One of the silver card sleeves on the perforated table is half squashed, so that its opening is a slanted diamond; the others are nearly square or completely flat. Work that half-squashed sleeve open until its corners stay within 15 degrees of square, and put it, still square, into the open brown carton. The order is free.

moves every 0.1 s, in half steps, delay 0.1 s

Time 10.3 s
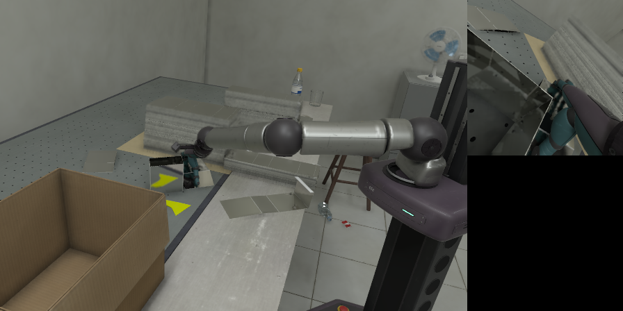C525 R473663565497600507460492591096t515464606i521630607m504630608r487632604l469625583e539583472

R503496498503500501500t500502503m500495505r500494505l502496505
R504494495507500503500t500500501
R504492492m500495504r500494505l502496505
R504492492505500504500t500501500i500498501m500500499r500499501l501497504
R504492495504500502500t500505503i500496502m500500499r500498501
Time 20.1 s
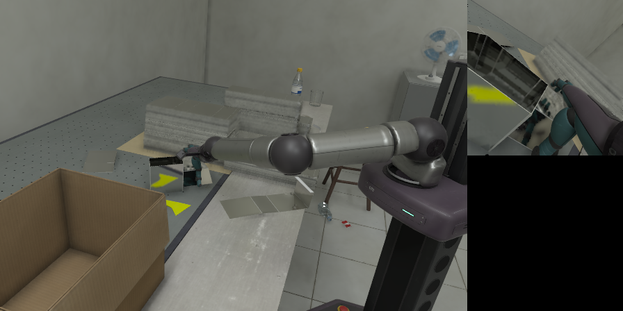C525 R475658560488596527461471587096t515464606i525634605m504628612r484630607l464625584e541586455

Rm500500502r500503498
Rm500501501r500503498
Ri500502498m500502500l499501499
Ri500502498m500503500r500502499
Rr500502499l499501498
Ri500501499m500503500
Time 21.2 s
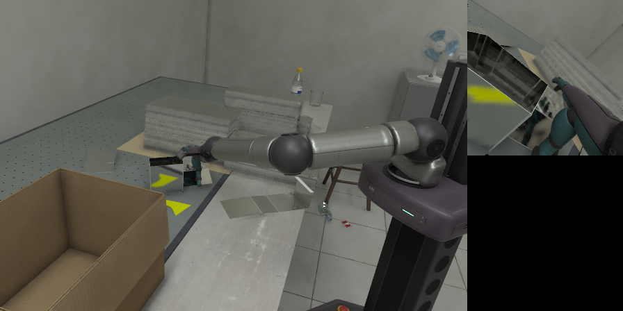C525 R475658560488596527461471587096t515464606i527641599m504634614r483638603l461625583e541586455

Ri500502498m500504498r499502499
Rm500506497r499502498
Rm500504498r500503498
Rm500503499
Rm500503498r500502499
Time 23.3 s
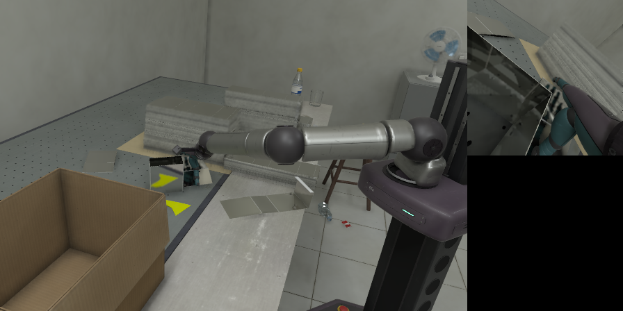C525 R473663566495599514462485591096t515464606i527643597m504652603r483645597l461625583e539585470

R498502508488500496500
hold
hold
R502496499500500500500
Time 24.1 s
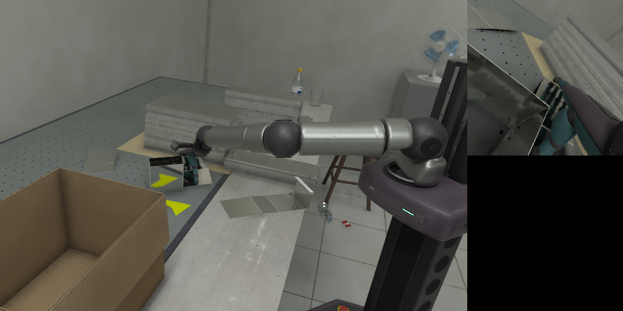C525 R473664568497600507461493592096t515464606i527643597m504653602r483645598l461625583e539584474

Rr504491504l507500500
Rt500499499
Ri500498501r500497501
Rr500497501
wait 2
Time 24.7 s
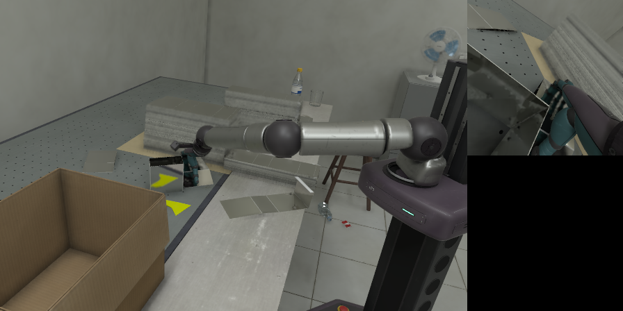C525 R473664568497600507461493592096t515463606i521630607m504630608r487631605l470624585e539584474

R504496495503500501500m500495504r500495504l502495506
R506494494507500503500
R504492492m500496504r500495504
R504492495505500504500m499496504r500496504
R503494498504500502500t500503502i500499501m499500500r500501500
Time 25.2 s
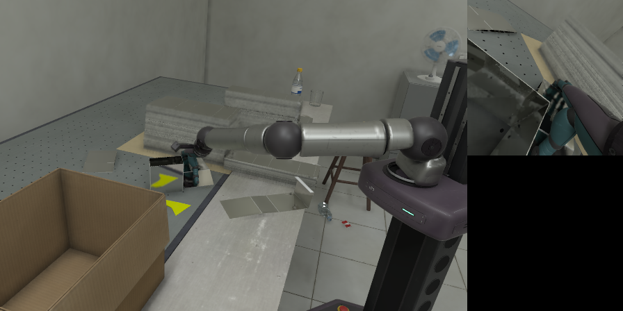C525 R473663567496599510461490592096t515463606i521629607m504625612r487626608l471619590e539584472

R503494498504500502500t500505504i500497502m500500499r500499500
R502494496504500502500t500506505i500497502m500500499r500498501
R504494495504500502500t500506504i500497502r500498501
Rt500505504r500499500l500499501
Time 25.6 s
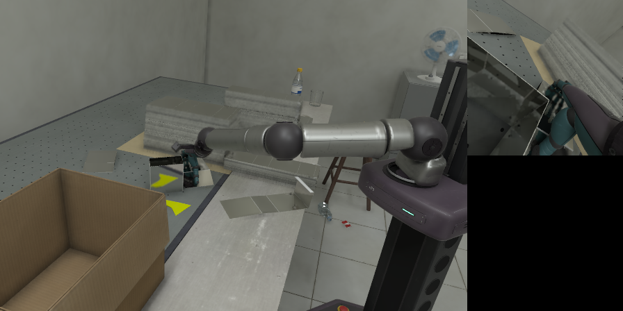C525 R473662567495599512462487591096t515466609i521627609m504625612r487625609l471619591e539584470

R503496498504500502500t500504503m500499501r500499500
R503496498t500503502
R503496498506500501500r501500500
R503498498i500498502m500499501l500499501
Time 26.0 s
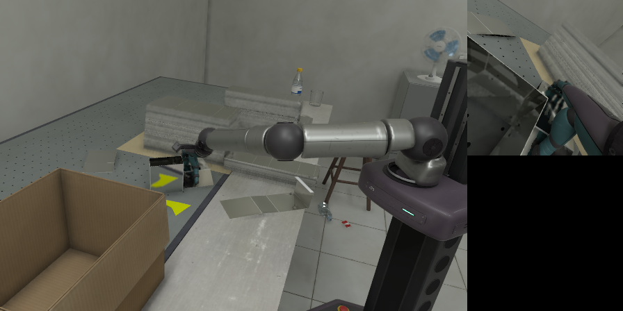C525 R473661566494599513462486591096t515467610i521627609m504624613r487625609l471618591e539584469

hold
Rr500499501
Rt500503502i500497501r499500500
Rm500498500
hold
R503498498501500502500
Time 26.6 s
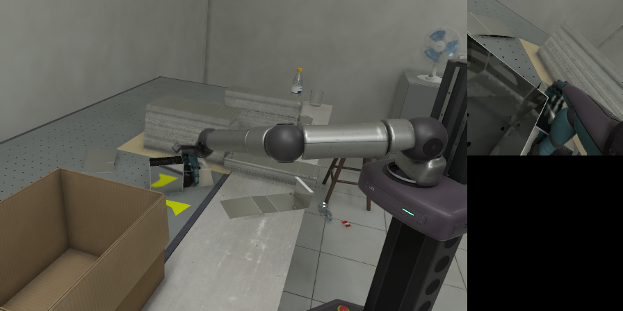C525 R473661566494599514462484591096t515467609i521626610m504623614r487626609l471617592e540584468

Rm500499501
R502498496504500502500
R503498498i500498502
R505496497506500501500
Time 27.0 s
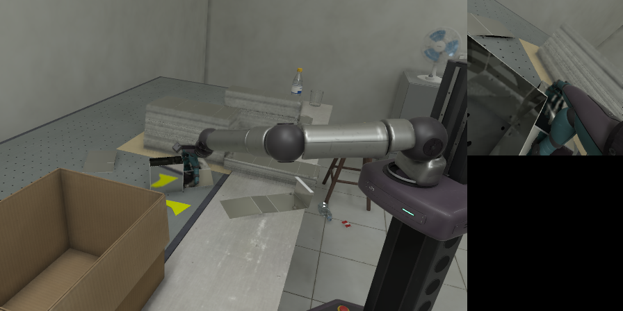C525 R473661566494599515462484591096t515468610i521626610m504623614r487625609l471617592e540584467

hold
R502496496504500502500
R502498496504500502500
R502498496504500502500
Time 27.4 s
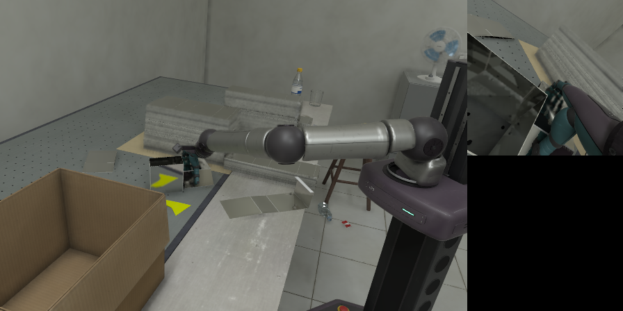C525 R474660565494598517462482591096t516468610i521626610m504623614r487625609l471617592e540585466

R502498496504500502500
R503498498
hold
hold
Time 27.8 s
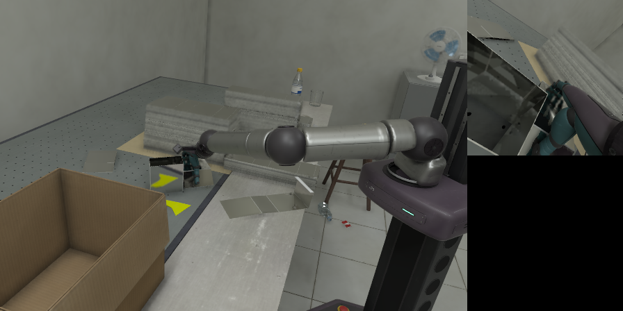C525 R474660565493598518462480590096t515468610i521626610m504623614r487625609l471617592e540585464

hold
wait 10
Ri502496505m500496505r499496505l497495505
hold
Ri501496504r499496505
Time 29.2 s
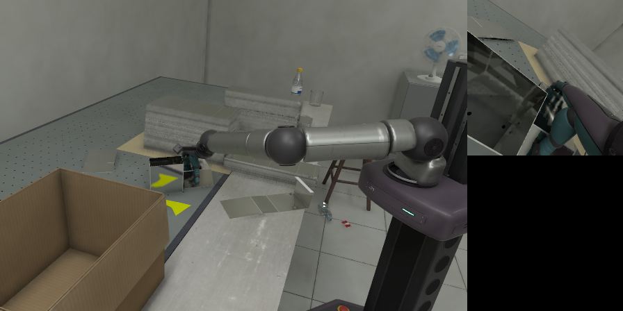C525 R474660565493598518462480590096t515468610i522625613m504622617r486624612l469613596e540585464

Ri500496502r500496504
Ri500497501m500498501r500495504
Rm500499500r500495504
hold
hold
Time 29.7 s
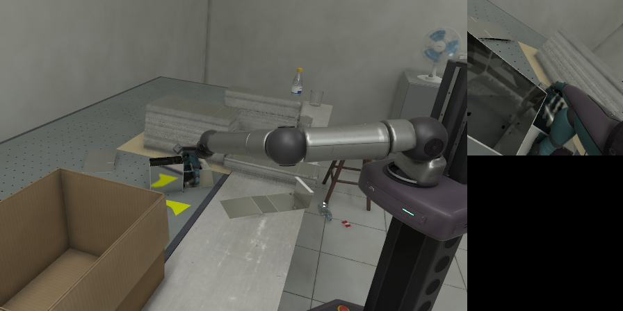C525 R474660565492598519462480590096t516468610i522624613m504622618r486622615l468612597e540585464

hold
Rt489505505m500498501
Rt489507506m500497502
Rt491507505m500497503
Rt499507504i501497502m500497503
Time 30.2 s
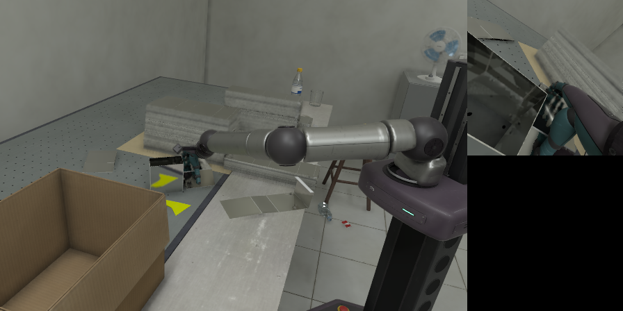C525 R474659565492598518462480590096t508469613i522623613m504621619r486623615l468612597e540585464

Rt503504503i500496503r500493503
Rt504503502r500492504
Rt504502502m499498501
hold
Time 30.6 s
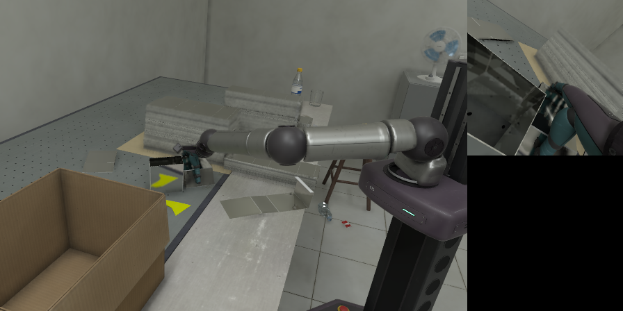C525 R474659565493598518462480590096t511471614i523623614m504619621r486622615l468612597e540584464

hold
R502504499m500498502
R502502499504502502500t501502501m500497502
R503500498t500502501m500497503
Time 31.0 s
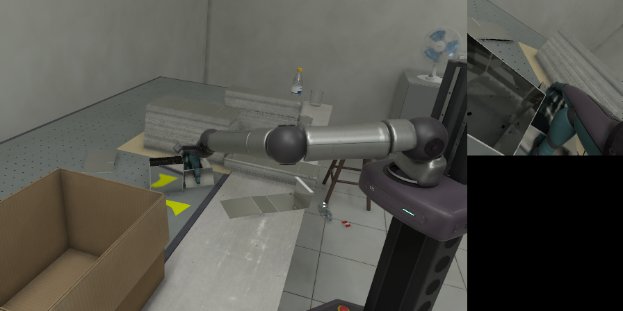C525 R474659565492598518462480590096t512471615i522623615m503618622r485620616l468612597e540584464

R503500498507500503500t499502501m500497502r501496502
R503498498m500497502
R503498498507500503500
R503496498
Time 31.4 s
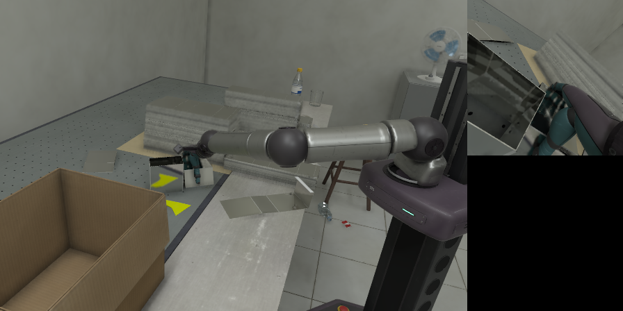C525 R474658564492598521462478590096t512472615i522621615m503617624r486619617l468612597e540585462

R505496497
R503496498504500502500i501498502r501496502
Ri501497502m500498501r500495503
Rt497503501m500497502r500494503
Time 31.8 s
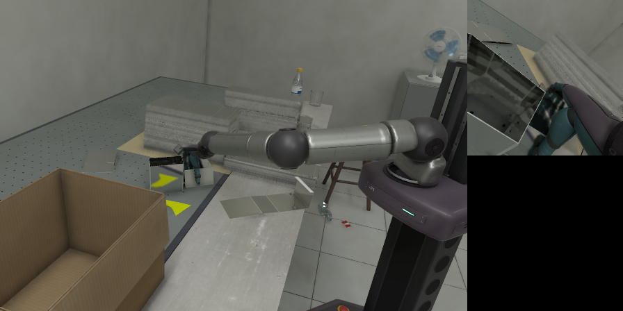C525 R474658564491597523463476589096t512472615i523620617m503616624r486617618l468612597e540585460

Ri500497502m500497502
Rm500497502
Ri500497502m500496502r501495502
hold
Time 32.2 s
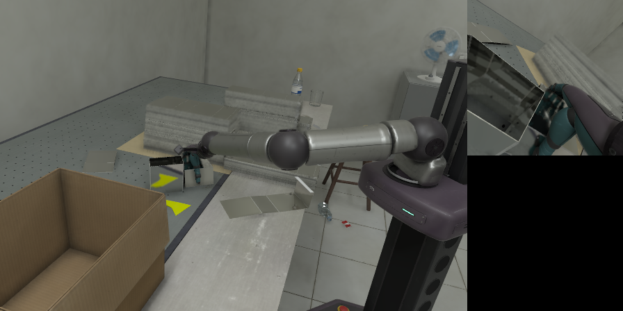C525 R474657564491597523463475589096t511474616i523620617m503615626r486616619l468612597e540585460

Rt492500499i499495503m501496500r501492502
Rt492504501i499492504m501493501r501490503
Rr501491503
Rt498505502i499493503m500496501r501493503
Rt500504503
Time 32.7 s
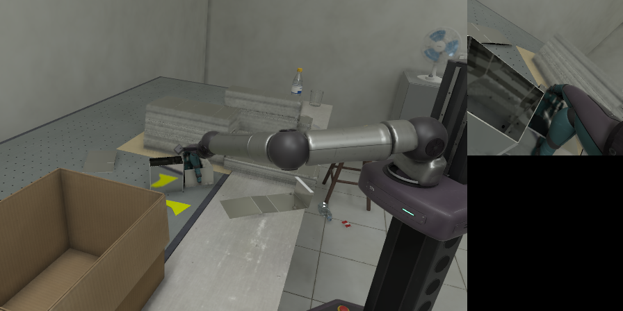C525 R474657564490597523463475589096t507474616i522617619m504611626r486613619l468612597e540585460

Rt501504503i500495503
Rt501504502r500493502
hold
hold
hold
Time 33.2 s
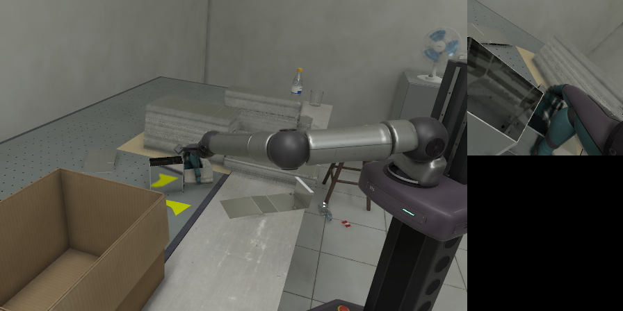C525 R474657564490597524462474589096t509475617i522619618m503611626r486613619l468612597e540585460

hold
R503508498
R505508497
R506508494
R508508490
R508508487
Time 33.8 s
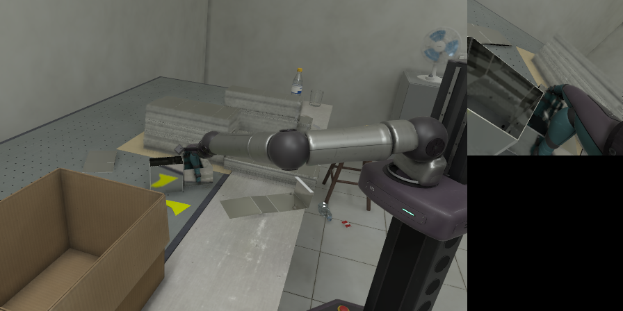C525 R474657563490597524462474589096t510476617i522619618m503611626r486613619l468612597e541585459

R509508484
R511508483
R509510482
R509510482
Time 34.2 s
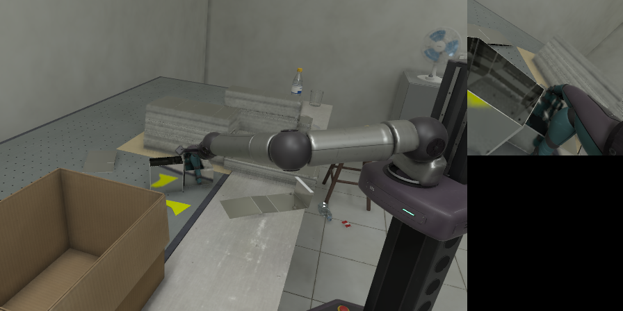C525 R475656561490597524462474589096t509477617i522619618m503611626r486613619l468612597e541584457

R511510483
R509510484
R509510484
R510510486
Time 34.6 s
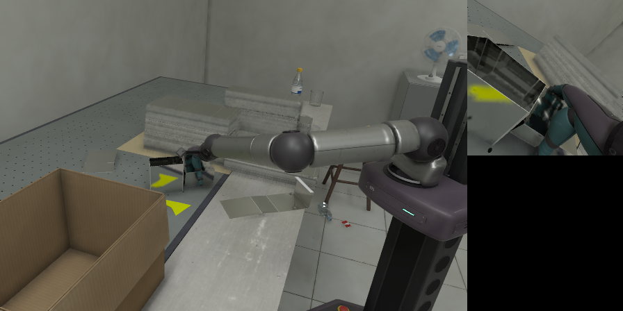C525 R476657558490597524462474589096t509477617i522619618m503613626r486613619l468612597e542584453

R508510487
hold
hold
hold
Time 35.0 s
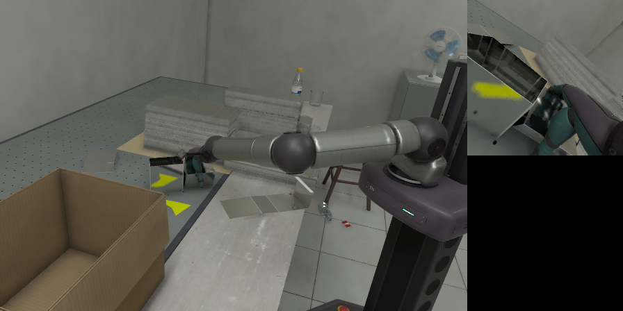C525 R477657556490596524462474589096t510477617i522619618m503614625r486613619l468612597e542584452

R501502504i500495502m500496501r500495502
R499496510t500501500i500498501m500499500r500498501
R498488516t500499499i500501499m500501499r500501499l500501499
R497480517t500497498i500506497m500504498r500504498l500503497e496496515
R497466514t500495497i500505497m500506497r500503497l500505495e497484509
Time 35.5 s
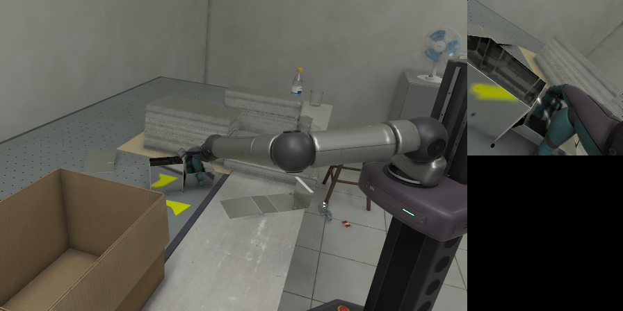C525 R477656557490597524463474589096t510476617i522619618m503614625r486613619l468612597e542583453

R498450508t504489491i499512489m500512489r501512490l499510490
R501438504t502490491i499510489m501513486r501515488l500509491
R501438502t503495495i499507493m501509489r501511490l501506494
R502454499t502499498i500501498
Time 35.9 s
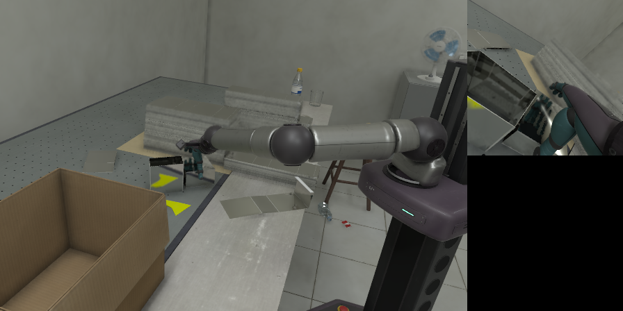C525 R476648559490597523463475589096t513465608i521629608m504627613r487627608l468623586e541577454

Ri500498501m500500499r501500499
hold
hold
R501498502
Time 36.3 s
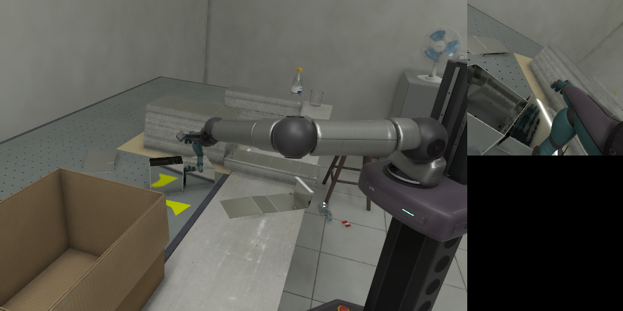C525 R476644559491597523463475589096t515465607i521628609m504629610r488629606l469623586e541575453

R503498501t500504504i500494505m500493505r500495505l502495506
R508494502502492503500t500512510i500488510m500487510r500489509l503489511
R516492502504486507500t500512509i500487509m500487509r500488509l502489510
R521490506507480510500t500510506i500486509m500487508r500487509l501489509
R527496508506480508500t500505503i500486508m500487507r500488507l500489508
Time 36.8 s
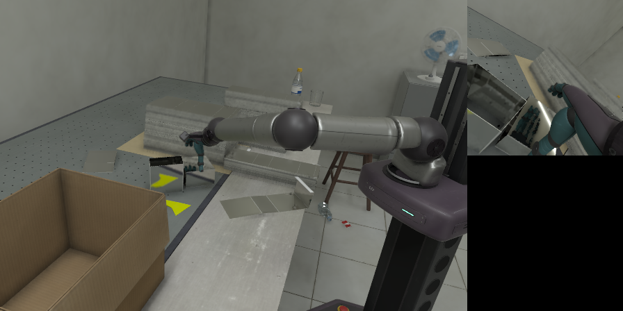C525 R477643560487596524459473587096t515475616i521616618m504616620r488618615l472612596e541570454

R528494506506480508500t500503502i500489506m500488505r500488506l500490507
R528490503507478510500t500503502i500487504m500489503r500488503l501490506
R523480499509472513500t500505502i500488501m500488500r500489501l501492504
R522476497511466517500t500509504i500487500m500488500r500488500l501491504
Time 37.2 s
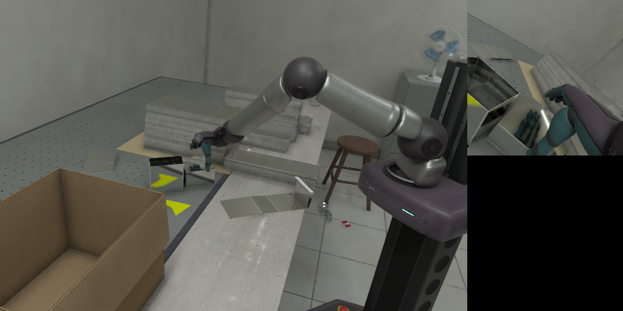C525 R483642561478594526448466579096t515482620i521597626m504599626r488601622l472599605e549538481

R524474496512462518500t500512505i500490500m500488500r500488500l500491504
R529478497511460519500i500488500m500488500r500488500
R533482499509460518500t500509502i500488500m500488500r500488500l500484502
R534484501509460518500t500509500i500489500m500488500r500488500l500488501
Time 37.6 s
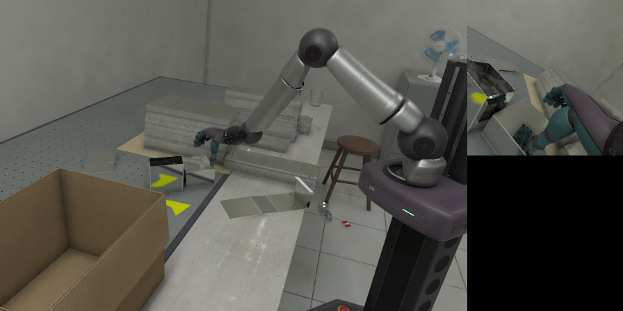C525 R486637561462588527436454562075t515494625i521583625m504584625r488586622l472587610e559529502

R535486503509460518500t500510500i500489500m500488500r500488500l500490499
R537488504509460518500t500510500i500495500m500495500r500494500l500499499
R537494504509460518500t500511500i500495500m500495500r500495500l500497500
R535504503508462516500t500511500r500497500l500497500
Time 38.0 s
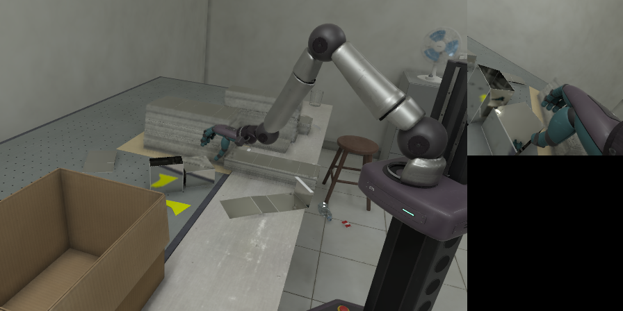C525 R491634562447582522429443542052t515506625i521573625m504574625r488575622l473578609e567529515

R531518503510462515500t500510500
R527528504510464515500t500512500l500498500
R525538505511464517500t500503500i500498500m500499500
R521540503508466516500t500504500i501500500m499500500
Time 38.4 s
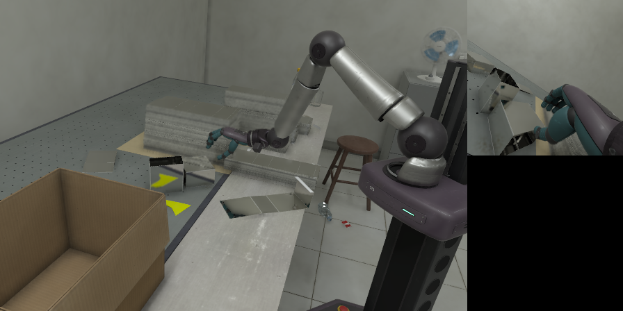C525 R495638563436575514428434522038t515519625i521571626m504571625r488572622l472574609e569537525

R518540502509470513500t500504500m499500500
R516532502508474512500i500501500m500501500
R513526501506480508500
R508516502504486507500
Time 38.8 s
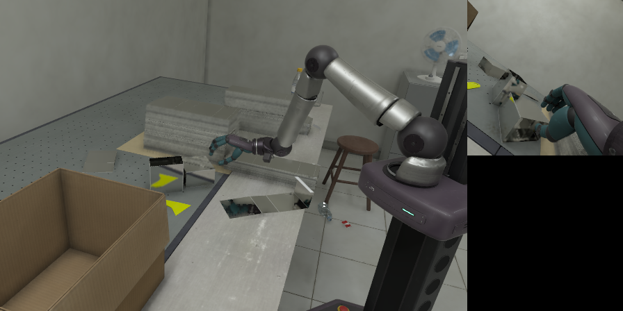C525 R497643563429570507430429508035t515522625i521571626m504572625r488572622l472574609e569545531

R504508499
hold
hold
hold
R486508500
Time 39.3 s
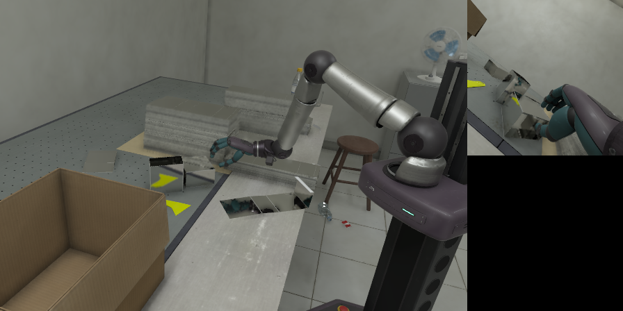C525 R498645563428569505431427504034t515522625i521571626m504572625r488572622l472574609e569549533

R470518498500498500500
R455522497
R453518498500498500500
R456510498
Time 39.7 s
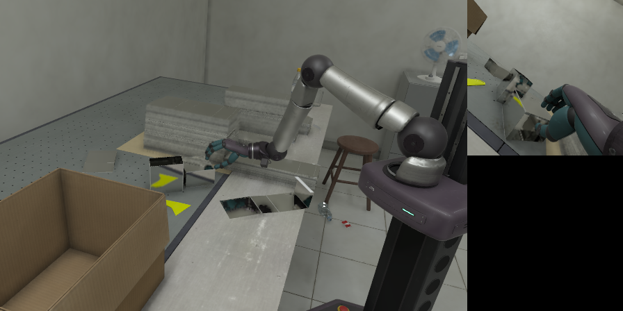C525 R493648563428569504431428503034t515522625i521571626m504572625r488572622l472574609e568552533

R464502500
R478500500
hold
hold
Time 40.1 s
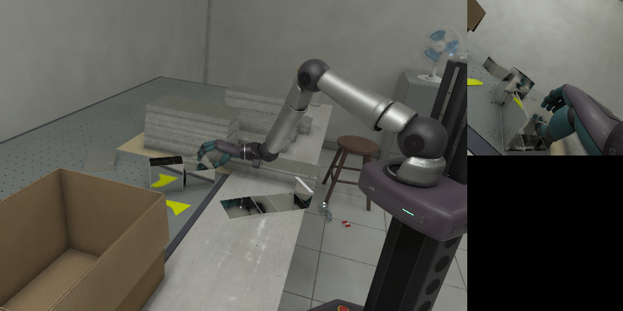C525 R486649563428569504431428503034t515522625i521571626m504572625r488572622l472574609e565555532

hold
R502494499t500506500i500495500m500495500r500495500l500495500
R502490499
R502486499t500506500i500494500m500495500r500495500l500495500
R502486499t500506500i500494500m500495500r500495500l500495500
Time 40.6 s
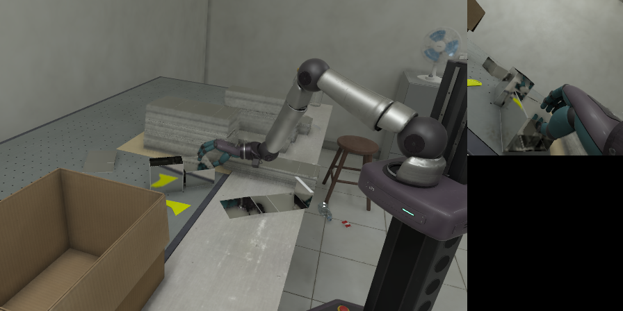C525 R486648563428569504431428503024t515528625i521566626m504567625r488568622l472569609e565554531

R502488499t500505500i500494500m500495500r500495500l500495500
R500488500t500506500i500494500m500495500r500495500l500495500
R497486499t500506500i500494500m500495500r500495500l500494500
R497484499t500506500i500494500m500495500r500495500l500494500
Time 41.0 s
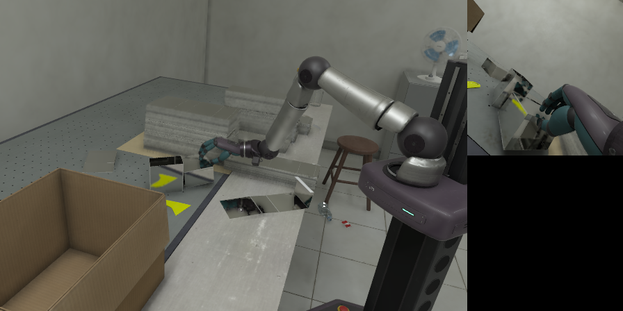C525 R486647563428569504431428503013t515533625i521560626m504562626r488562622l472564609e565553531

R494482499t500506500i500494500m500494500r500495500l500494500
R494482499t500506500i500493500m500494500r500495500l500494500
R493482500t500504499i500497499m500499499r500493500l500494500
R494482499t500508497i500496498m500499499r500493500
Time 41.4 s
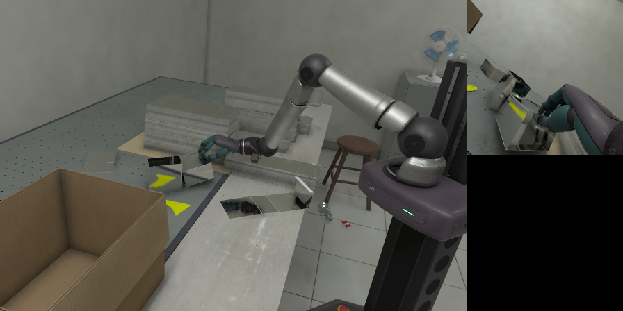C525 R485643563428569504431428503003t515538626i521555627m504557626r488555622l472555610e566551530

R496480501t501512495i499494496m500499498
R496478501t501515495i500495497m500498499r500498499
R497476499r500498499
R499472498i499491497m500498500r500498499l500499500
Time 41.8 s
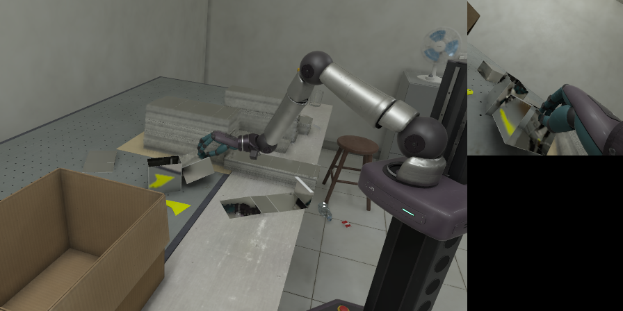C525 R484640563428569504431427503000t516542624i522555626m504555624r488552622l472553609e566548529

R502468499t500509497
R503464498
R508456494
R513446491
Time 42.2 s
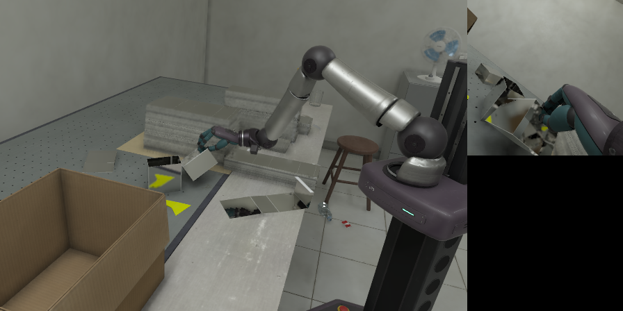C525 R484634563428569504431428503000t515543624i520554626m504554625r487552622l472552609e567543527

R520432487
R523426484e529434483
R522426483
R521432484
